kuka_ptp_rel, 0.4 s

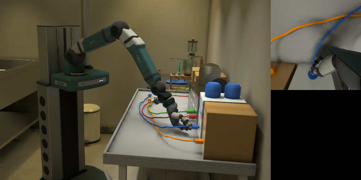R joints -10 56 90 -10 -160, 766 99 51, 98 -4 -19, -17 25 -95, 0, tips 15 36 124, 16 58 125, 6 44 72. Torso joints 593. Base. Camera 1432 -1040 540, -64 73 -24, 75 66 2

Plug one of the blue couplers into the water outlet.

PTP_REL {A1 -0.51, A2 1.53, A3 -4.05, A4 2.80, A5 0.98}
SET_thumb({thumb_x 0.5, thumb_y 1.0, thumb_z -0.6})
SET_middle({middle_x 0.8, middle_y 0.2, middle_z -4.2})
SET_base({forward -0.4, left 0.0, turn_left -0.08})
